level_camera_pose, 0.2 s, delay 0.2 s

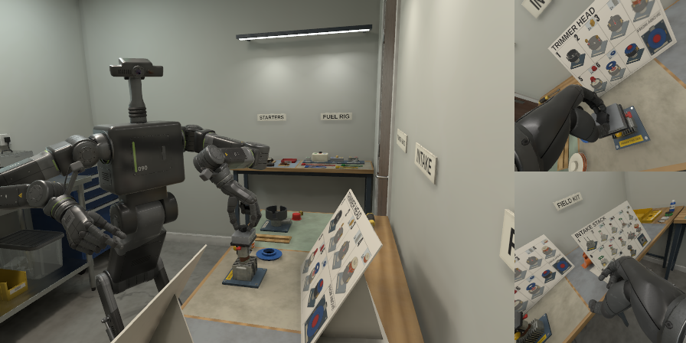R -338 320 792, 79 57 21, 25 1 -97, 28, tips 15 17 124, 15 77 125, 6 44 74, -10 40 66, -21 39 59. L -53 371 1002, -3 100 -3, -99 -2 13, 24, tips 15 -28 124, 24 -67 126, 6 -68 125, -10 -40 66, -22 -39 60. Base. Camera 1420, -1 20 98, 100 3 0
R415580448579557521525501403028t500500500i500500500m500500500r500500500l500500500 L487593501497600497401498513024t500500500i500500500m500500500r500500500l500500500 B500500500

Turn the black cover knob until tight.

Ri499500500l501500500 L487593501497600498412499548006t501484495i499508497m499507497r500500497l501500497
